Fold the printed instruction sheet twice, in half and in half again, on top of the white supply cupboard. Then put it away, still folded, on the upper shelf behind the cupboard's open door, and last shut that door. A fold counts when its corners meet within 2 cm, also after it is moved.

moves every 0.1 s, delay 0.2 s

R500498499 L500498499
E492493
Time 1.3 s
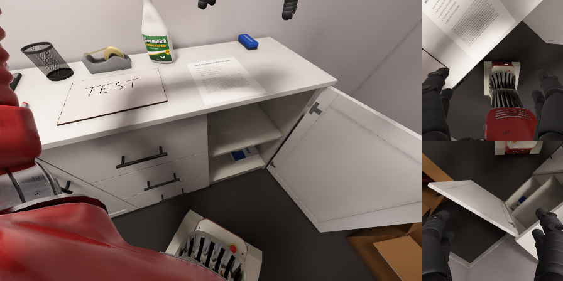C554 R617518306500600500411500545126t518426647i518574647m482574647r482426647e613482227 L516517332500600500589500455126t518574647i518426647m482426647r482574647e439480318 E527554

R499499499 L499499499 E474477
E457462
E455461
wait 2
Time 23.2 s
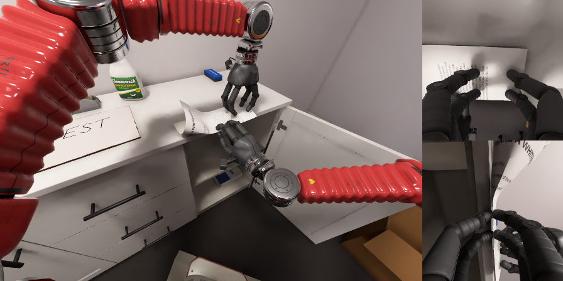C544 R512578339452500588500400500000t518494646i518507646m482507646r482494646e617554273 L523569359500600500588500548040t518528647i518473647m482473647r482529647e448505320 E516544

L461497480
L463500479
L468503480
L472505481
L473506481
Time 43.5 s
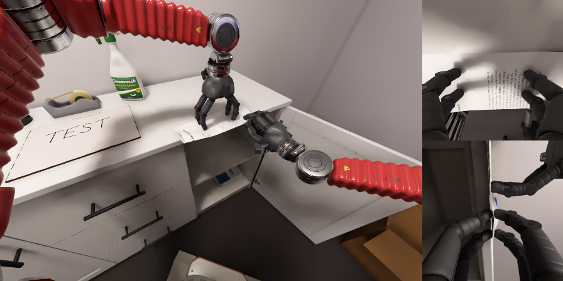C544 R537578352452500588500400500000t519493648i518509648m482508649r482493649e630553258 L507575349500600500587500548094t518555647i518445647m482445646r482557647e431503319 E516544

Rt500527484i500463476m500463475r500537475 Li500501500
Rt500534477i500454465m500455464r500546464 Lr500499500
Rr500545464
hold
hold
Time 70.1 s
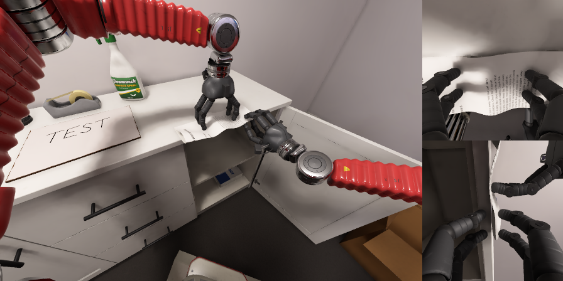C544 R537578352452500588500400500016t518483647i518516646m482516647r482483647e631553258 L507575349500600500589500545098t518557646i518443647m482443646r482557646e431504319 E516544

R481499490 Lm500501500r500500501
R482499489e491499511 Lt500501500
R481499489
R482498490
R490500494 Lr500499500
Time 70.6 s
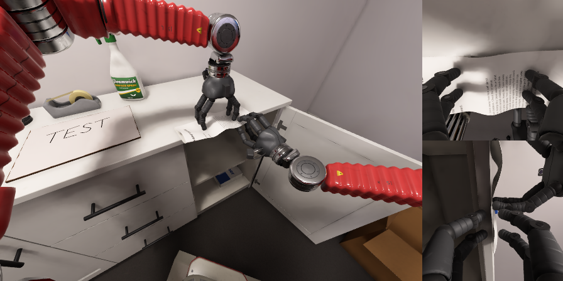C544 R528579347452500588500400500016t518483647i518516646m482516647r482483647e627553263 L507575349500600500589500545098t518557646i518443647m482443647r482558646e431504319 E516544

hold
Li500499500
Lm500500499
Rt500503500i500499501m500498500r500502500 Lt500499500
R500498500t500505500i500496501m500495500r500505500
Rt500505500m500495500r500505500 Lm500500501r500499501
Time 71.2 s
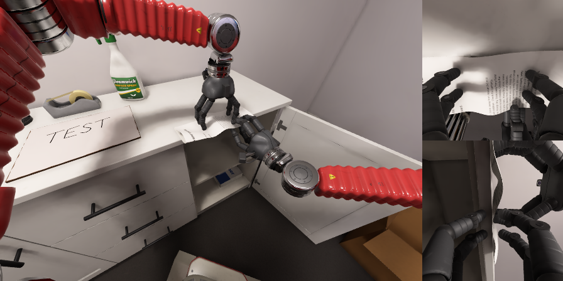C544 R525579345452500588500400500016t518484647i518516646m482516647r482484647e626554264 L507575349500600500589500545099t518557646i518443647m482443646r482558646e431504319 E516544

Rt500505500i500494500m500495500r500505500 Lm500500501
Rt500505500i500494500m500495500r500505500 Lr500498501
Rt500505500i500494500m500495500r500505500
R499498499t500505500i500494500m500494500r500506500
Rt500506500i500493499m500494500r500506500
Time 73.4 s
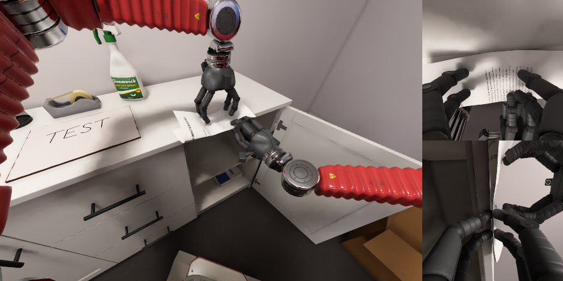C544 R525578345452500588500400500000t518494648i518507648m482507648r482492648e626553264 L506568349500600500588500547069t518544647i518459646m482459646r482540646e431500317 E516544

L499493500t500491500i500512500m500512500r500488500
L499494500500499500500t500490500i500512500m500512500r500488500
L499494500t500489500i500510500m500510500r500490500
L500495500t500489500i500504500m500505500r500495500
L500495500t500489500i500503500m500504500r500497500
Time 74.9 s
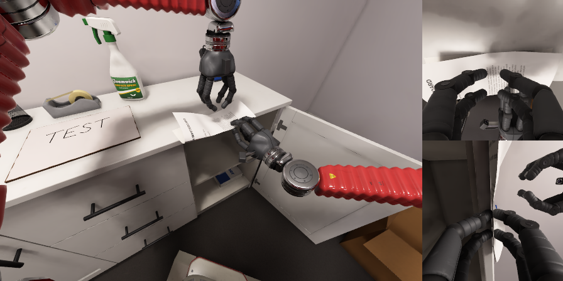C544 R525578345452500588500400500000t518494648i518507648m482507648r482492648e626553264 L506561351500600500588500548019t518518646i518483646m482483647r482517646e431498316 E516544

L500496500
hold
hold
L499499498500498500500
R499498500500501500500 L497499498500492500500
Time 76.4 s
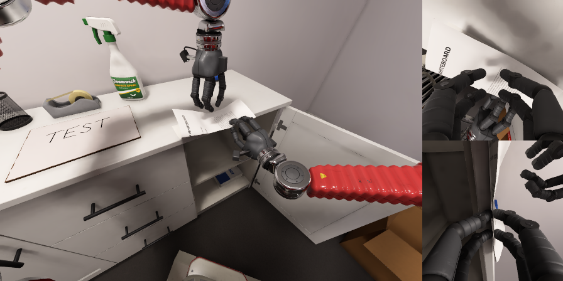C544 R524578346459500591500400500000t518494648i518507648m482507648r482492648e622554268 L500560348500600500549500587020t518518646i518482646m482482647r482518647e426493312 E516544

L493499497500483500500e494500499
L493499497500483500500e493505502
L493500497500482500500e493503500
L493499497500482500500e494500498
L493498496500482500500e492502499
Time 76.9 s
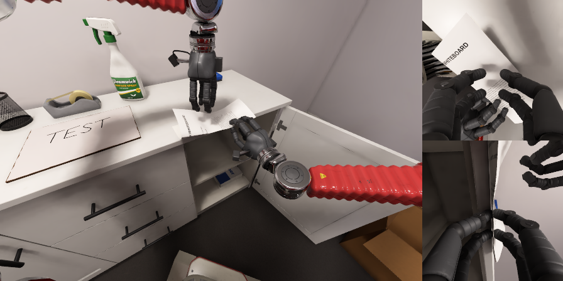C544 R524579346459500591500400501000t518494648i518507648m482507648r482492648e622554268 L496561347500600500518500598020t518518646i518482646m482482647r482518647e422494311 E516544

L493499496500483500500e492506502
L493500497500483501500
L493500497500482500500
L494500496500483500500
L492505496500482500500e492504500
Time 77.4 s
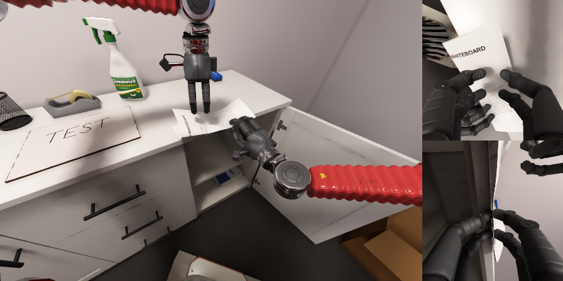C544 R524579346459500591500400501000t518494648i518507648m482507648r482492648e622554268 L492561346500600500484500599020t518518646i518482646m482482647r482518647e418494310 E516544

L491511496500483500500e489510503
L492515497500486500500e491510503
L494517498500490500500
L496516499500494500500
L497514500
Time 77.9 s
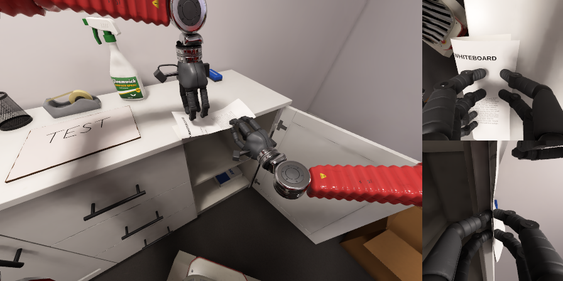C544 R524578346459500591500400501000t518494648i518507648m482507648r482492648e622554268 L488567344500600500455500589020t518518646i518482646m482482647r482518647e414497311 E516544

L498513501
L499513501
L499507501
hold
hold
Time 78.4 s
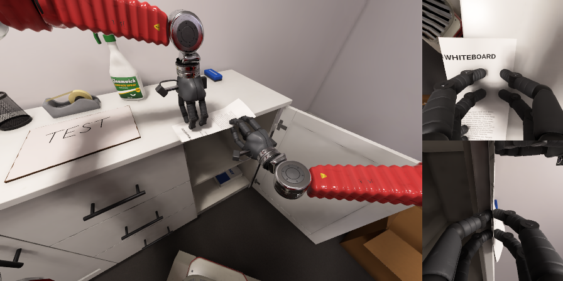C544 R524578346459500591500400500000t518494648i518507648m482507648r482492648e622554268 L487575345500600500452500587020t518518646i518482646m482482646r482518646e413500312 E516544

hold
R499493499504500493500e498490503
R499488499508500486500e497482505
R498486499509500484500e497482505
R498487498509500484500e496482505
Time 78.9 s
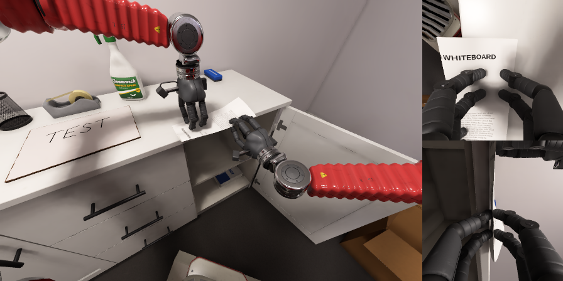C544 R524577346460499591493400496000t518494648i518507648m482507648r482492648e622553268 L487575345500600500452500587020t518518646i518482646m482482647r482518646e413500312 E516544

R497487498509500483500
R496486497509500483500t501533478 Lr500501500
R495486497509500484500
R494486497509500484500
R493486496509500484500e491480506
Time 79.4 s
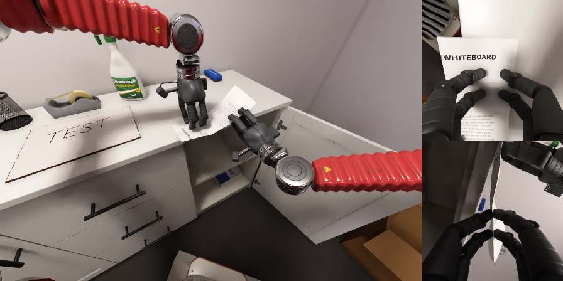C544 R522569345459496591460411478000t518494648i518507648m482507648r482493648e619540271 L487575345500600500452500588020t518518646i518482646m482482646r482518646e413500312 E516544

R492486495509500484500e490478506
R490486494509500484500e490480506 Lr500501501
R489487494509500484500e490480506
R489489494509500484500e486480507
R488489493509500484500 Li500499501
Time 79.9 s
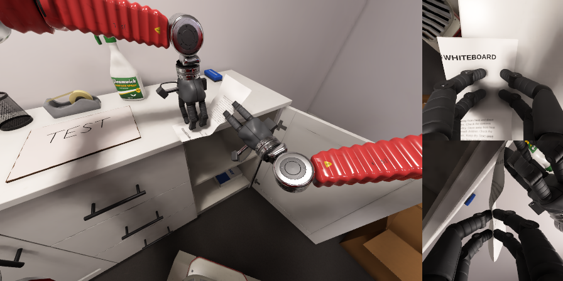C544 R517563343457494590436432465000t517495648i518507648m482507648r482493648e614530274 L487575345500600500452500588020t518518646i518482646m482482646r482518646e413500313 E516544

R487490492509500484500
R487491492509500483500
R487493492508500483500
R486495492508500484500e479483507
R485496492509500484500e479481507
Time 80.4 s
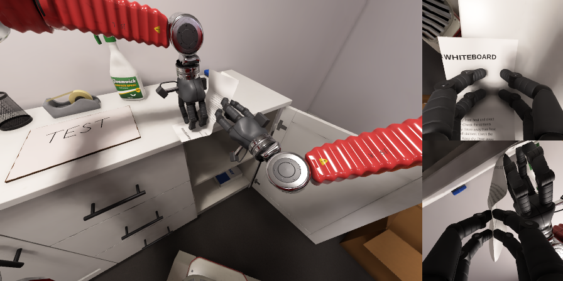C544 R511558339455492589419462456000t517494648i518507648m482507648r482493648e607519278 L487575345500600500452500587020t518518646i518482647m482482647r482518647e413500312 E516544

R485497492509500484500e477484507
R486499493508500485500
R487499493507500487500 Lr500501500
R491499494504499492500i500456465
R495499497501499498500
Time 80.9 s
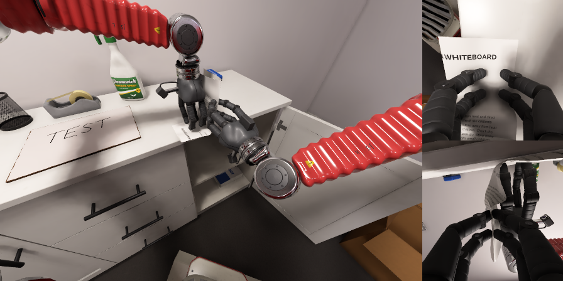C544 R504557336453491588412491453000t517494648i518506648m482507648r482493648e597512280 L487575345500600500452500588020t518518646i518482647m482482647r482518647e413500313 E516544

R498499499
Lm500499501
Li500498501
R500499500500500500500
R504499502503500495500
R508499504506500489500e506495495
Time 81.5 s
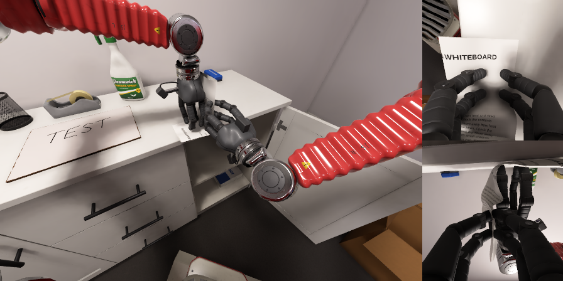C544 R503557335452491588412497452000t517494648i518506648m482507648r482493648e595511281 L487575345500600500452500588020t518518646i518483647m482483647r482518646e413500313 E516544

R512500506508500487500e513501494 Lm500498500
R512502507508500487500m500456465e516507495
R511504506508500486500e514508496 Li500497500
R509504504508500486500e513507496 Lr500501501
R506504502508500486500e509510498 L499501499m500499501
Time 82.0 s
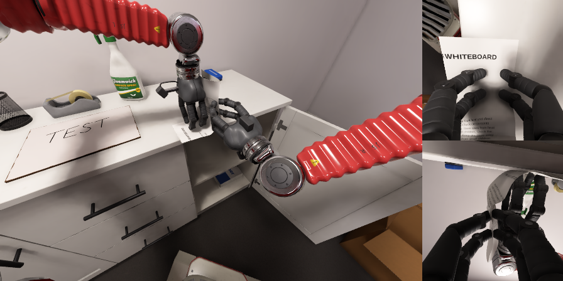C544 R507558337451491587414518453000t516494648i518506648m482507648r482493648e599510279 L487575345500600500452500588020t518518646i518482647m482482647r482518646e413500312 E516544

R504504501508500486500e507510499
R503503501508500486500e506509499 Lm500500501r500502501
R503505501508501485500e505509500 Li500501500
R503505501508501485500e506509499 Li500502500m500501500
R502505500508500486500e505508500 Lr500502501
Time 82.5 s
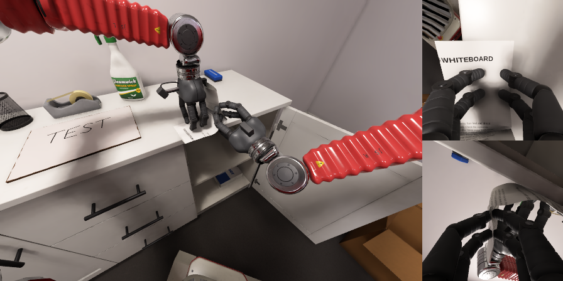C544 R510563339448493585424549457000t516494648i518506648m482507648r482493648e605517278 L487576345501600500452500587023t518518646i518480647m482480647r482517647e413500313 E516544

R502503500505500492500e502507500
Li500502500m500502500
hold
Li500501500r500502500
hold
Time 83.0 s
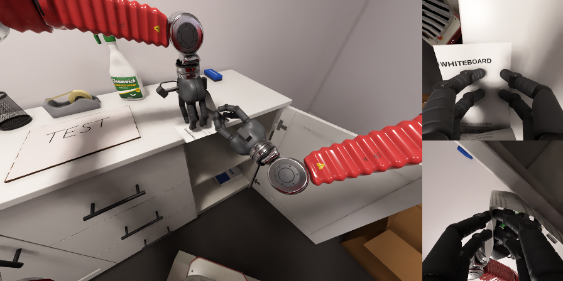C544 R510564339447493584433564462000t516494648i518506648m482507648r482493648e606519278 L487575345501600500452500588021t518518646i518482647m482481647r482518647e413500312 E516544

L497500499m500502500r500502500
L493492495
R500498499501501498500 L489484491m500502500
R497497497504500493500e498499501 L483480487r500499500
R496497497507500488500e501502500 L478482485m500499500e475505491
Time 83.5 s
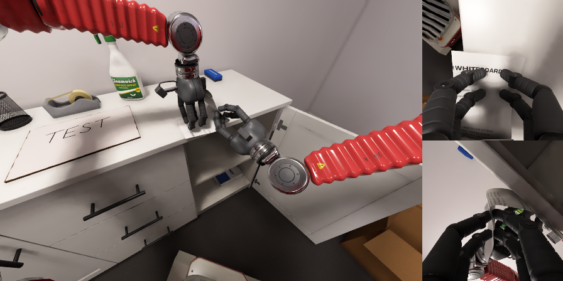C544 R511564339447493584433564463000t516494648i518506648m482507648r482493648e606518277 L485573344500600500452500587020t518518646i518482647m482482647r482519647e410499310 E516544

R496498497508500485500e501503500 L475484485m500499500e472508490
R495498497508500485500t503533477e500502501 L474485485e472506487
R494498496508500485500e500502501 L474485484e473511489
R494498496508500485500e499501501 L474484484e475512489
R494499496508500485500 L474485485
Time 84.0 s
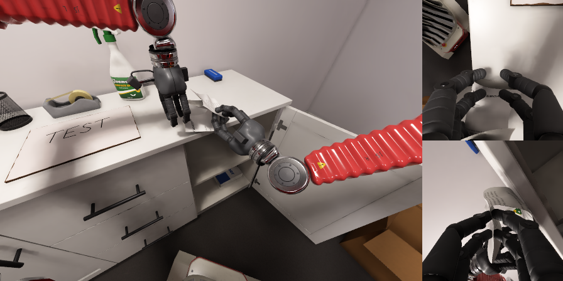C544 R509564338446495584450582473000t516494648i518506648m482506648r482493648e606519277 L473564336500600501452500587020t518518646i518482647m482482647r482518647e395503304 E516544

R493499495509500485500 L476485485
R492499495509500485500e490493504 L485490490
R492499496508500485500e494498503
R494501496508500485500
R493501495509500485500
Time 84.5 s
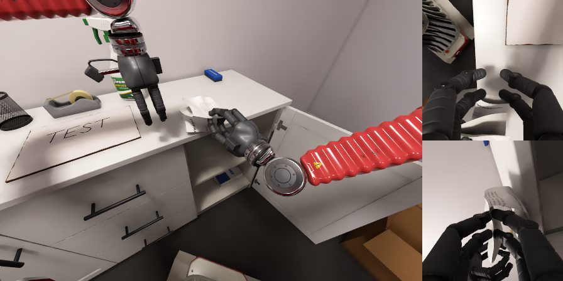C544 R505564336445498583476596487000t515494648i518505647m482506648r482493648e603516279 L462559330500600500452500587020t518518646i518482647m482482647r482518647e386506299 E516544

R492501495509500484500e487492504 L499499499
R493501496508500485500e492497503
R493503495508500485500e490496504
R493503495508500485500e485492504
R493503495509500485500e488494504
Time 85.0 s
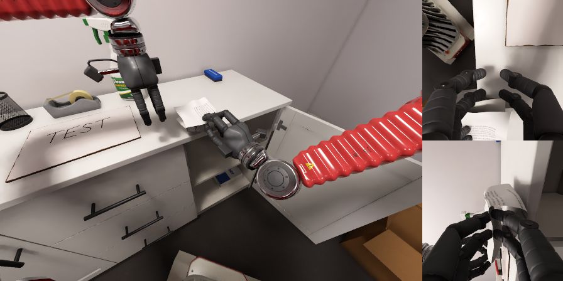C544 R501565334444500583501600501000t515494648i518505647m482506648r482493648e598513281 L462559330500600500452500588020t518518646i518482647m482482647r482518647e386506299 E516544

R495504496509500485500e492501504
R496507498507500486500e492502504
R496508498506500489500e493504505
R498506498504500494500e497507505 Le500498500
Re500504502
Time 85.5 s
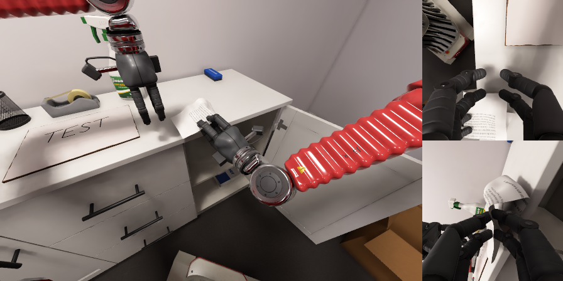C544 R498568332445503583531594517000t515494648i518505647m482506648r482493648e591511283 L462558329500600500452500587020t518518646i518482647m482482647r482518647e386506298 E516544

hold
hold
hold
hold
hold
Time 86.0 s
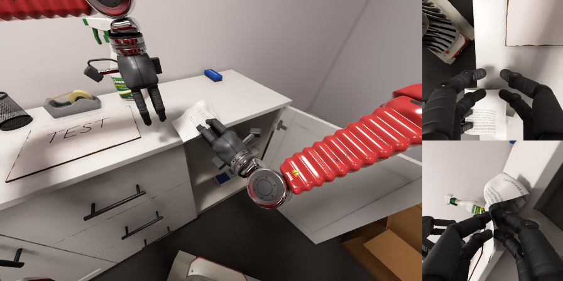C544 R498571332445503583534592519000t515494648i518505647m482506648r482493648e591513284 L462559330500600500452500588020t518518646i518482647m482482647r482518647e386506298 E516544

hold
R500498500
R502493500498500504500
R504488501495500508500
R505487502494500510500
R504486502494500510500
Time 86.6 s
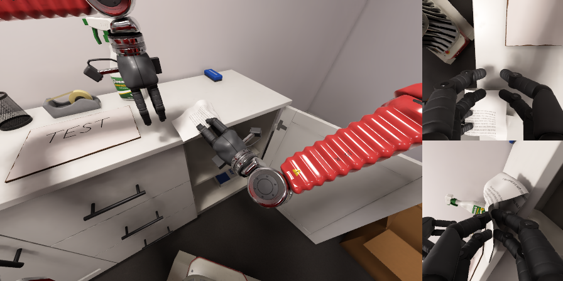C544 R498569332445503583530594517000t515494648i518505647m482506648r482493648e594513282 L462559330500600500452500588020t518518646i518482647m482482647r482518647e386506299 E516544

R504486502494500511500
R505487501495500510500
R503492501497500506500
hold
hold
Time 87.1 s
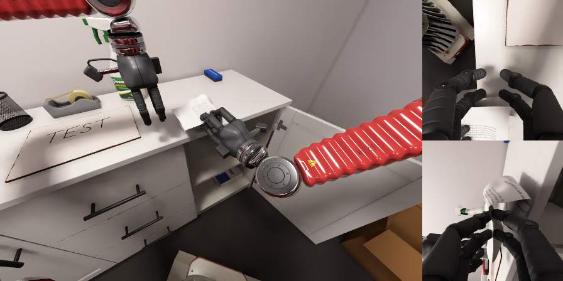C544 R501563333444501583511599506000t516494648i518505647m482506648r482493648e601515279 L462559330500600500452500588020t518518646i518482647m482482647r482518647e386506299 E516544

hold
R503496501496501506500 Lt500502500i500498500m500498500r500501500
R505493503492501513500 Lt500505500i500494500m500495500r500505500
R506493504490501515500 Lt500508500i500491500m500491500r500508500
R506493504490501515500 Lt500510500i500489500m500489500r500511500
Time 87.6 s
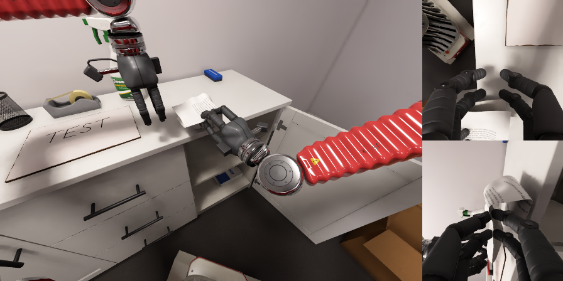C544 R501562334445501583507600503000t516494648i518505647m482506648r482493648e602515279 L462559330500600500452500588021t518519647i518482647m482482647r482518647e386506299 E516544

R507493504491501515500e512511495 Lt500511500i500489500m500488500r500512500
R508493504491501515500e513510494 Lt500511500i500488500m500489500r500512500
R507494505490501516500e511512495 Lt500511500i500488500m500489500r500512500
R507494504491501516500 L500498499500502500500t500511500i500488500m500488500r500512500
R507496504491501515500 L499497499500508500500t500511500i500488500m500488500r500512500
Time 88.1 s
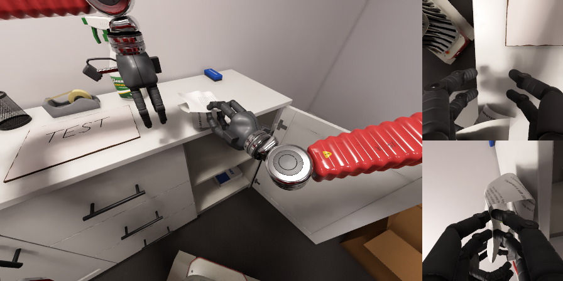C544 R506558337446501584475595483000t517494648i518506647m482506648r482493648e611523275 L462558330500600500452500587054t518535647i518466647m482466647r482534647e386506298 E516544

R508495506491501515500 L498493499500514500500t500511500i500488500m500488500r500512500
R508496505491501515500 L498491498500517500500t500511500i500488500m500488500r500511500
R509497505491501515500 L498492499500518500500t500511500i500489500m500488500r500511500
R508498505491501515500 L498493499500518500500t500511500i500489500m500488500r500511500
R508498505491501515500 L497492499500518500500t500509500i500491500r500509500e498499498
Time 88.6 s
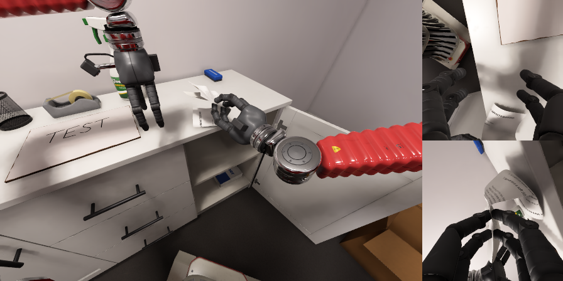C544 R510557340448500585451582470000t517494648i518506647m482506648r482493648e616529273 L462556330500600500468500595086t518551647i518449647m482450647r482550647e386506299 E516544

R508498505491500515500 L497491499500518500500m500495499r500506499
R509499505491501515500 L498492498500518500500
R509500506491501516500 L498493498500518500500
R509500506491501516500e507514494 L498492499500518500500
R508501505491501516500e506513495 L498491499500518500500
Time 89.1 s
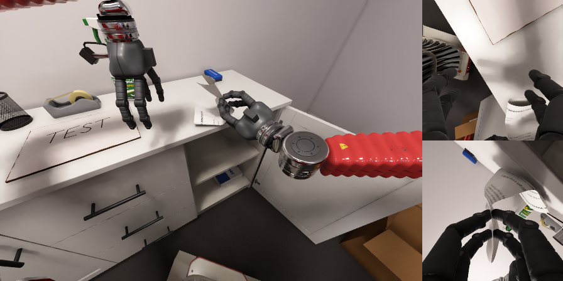C544 R515557344449501586429556457000t518494648i518506647m482507648r482493648e622539269 L460553329500600500506500600110t518563647i518437647m482438647r482563647e385507298 E516544

R508502505491501516500 L498492498500518500500
R508503505491501515500 L498493499500518500500
R508502505492501515500 L498492499500518500500
R508503505492501516500 L498492498500518500500e500498499
R508504505492501516500 L498492499501518500500
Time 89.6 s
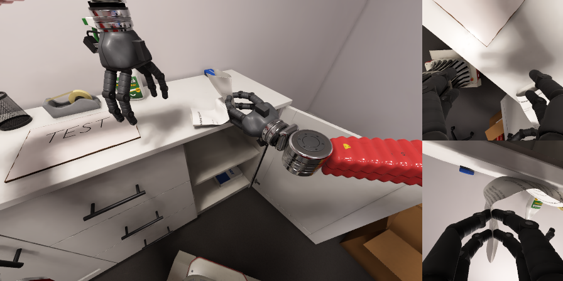C544 R519558347450501587416527452000t518494648i518506647m482507648r482493648e624545267 L459549329500600500537500593110t518563647i518437647m482437646r482563646e385508299 E516544

R507505504492501515500t500533477 L499492499501517500500
R507505504492500514500 L502493501500517500500
R505502503495500509500 L515495508500518500500
L528496515500517500500
L538499520500515500500
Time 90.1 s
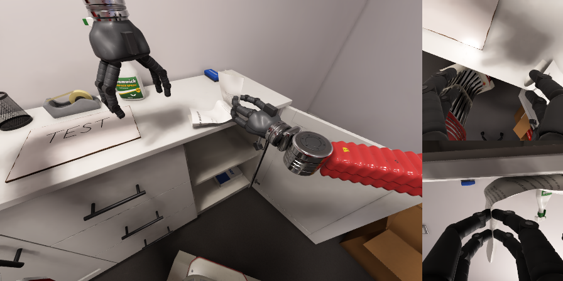C544 R524562350452500588413494452000t519494648i518506647m482507648r482493648e626555263 L459546329500600500566500575110t518563647i518437647m482437646r482563646e386508299 E516544

R499499499 L544500523500513500500e542488522
L547500525501512500500
L543500523501511500500
L526500513500507500500
L509499504
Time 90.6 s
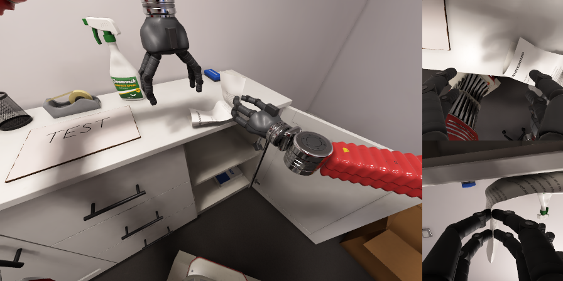C544 R524562350452500588413492452000t519494648i518506647m482507648r482493648e626556263 L480546341500600500584501553110t518563647i518437647m482437646r482563646e405502310 E516544

L499498499501500499500
hold
L500499499
hold
hold
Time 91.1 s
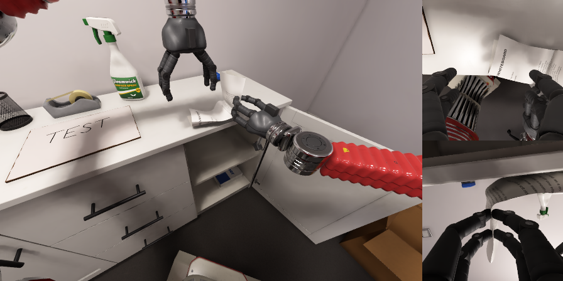C544 R524562350452500588413492452000t519494648i518506647m482507648r482493648e626556263 L487546344500600500588500548110t518563647i518437647m482437646r482563646e412502313 E516544

R500498498
hold
hold
hold
R502501500499500502500 L504514502
R503505501498500504500 L509530504
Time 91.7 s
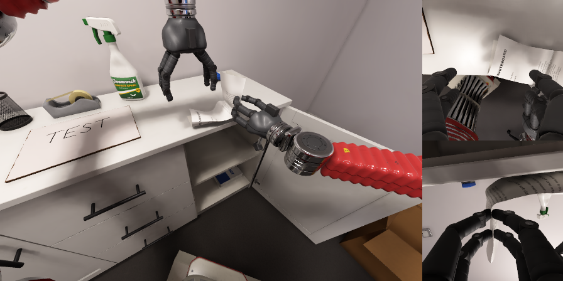C544 R524562350452500588413492452000t519494648i518506647m482507648r482493648e626556263 L487546344500600500588500548110t518563647i518437647m482437646r482563646e412502313 E516544

R504508502498500504500 L512539506
R503507501498500504500 L511536505e507511508
R502505500498500503500 L509533503
R502506500498500503500 L507529503
R501507501e500505498 L505525503
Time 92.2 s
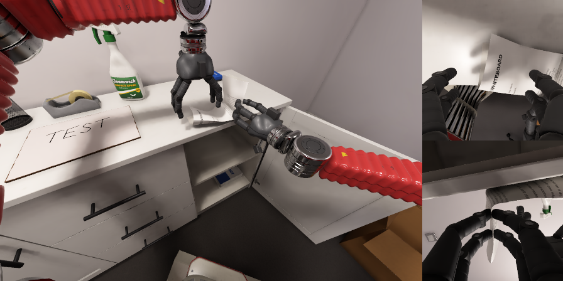C544 R525566351452500588414484452000t519494648i518506647m482507648r482493648e627560261 L492565347500600500588500548110t518563647i518437647m482437646r482563646e416509318 E516544

R501507500e499504499 L503519501
R500503499 L499511498
R500501499 L496505497
L494501496
L493501496
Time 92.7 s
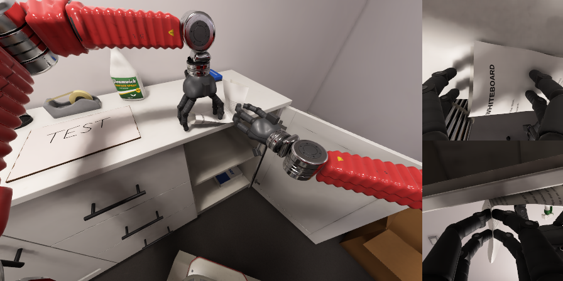C544 R526569351452500588414483452000t519494648i518506647m482507648r482493648e626563261 L493575348500600500588500548110t518563647i518437647m482437646r482563646e416513320 E516544

L495502497r500499501
L498503498
L500502499r500498501
Lr500497501
L499502499
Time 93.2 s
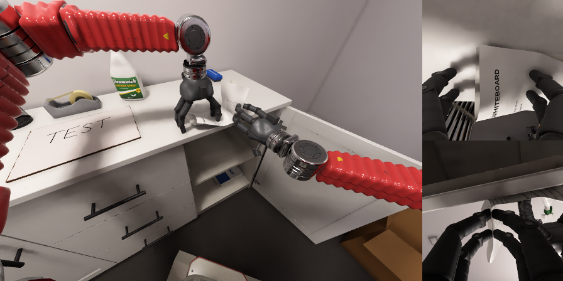C544 R526569351452500588414483452000t519494648i518506647m482507648r482493648e626563261 L491576347500600500588500548111t518563647i518437647m482437646r482565646e414514319 E516544

Lt500499500i500501500
hold
Lr500496501
Li500501500
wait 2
R498494499502500497500 Li500501500r500495501
R496487497504500493500
R494483496505500491500
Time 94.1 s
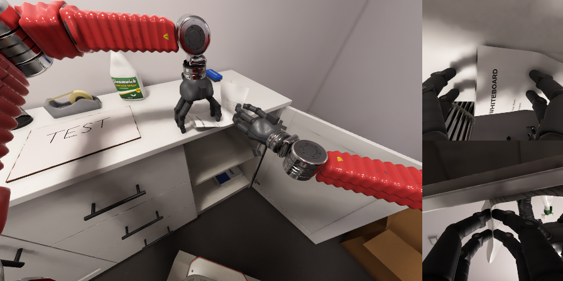C544 R526569351452500588414482452000t519494648i518506647m482507648r482493648e626563261 L491576347500600500588500548111t518563647i518437646m482437646r482564647e414514319 E516544

R492483495505500490500
R490484494505500490500 Lm500500501r500494501
R489486493505501491500
R488489493505501491500
R486490492505500491500 Lr500494501
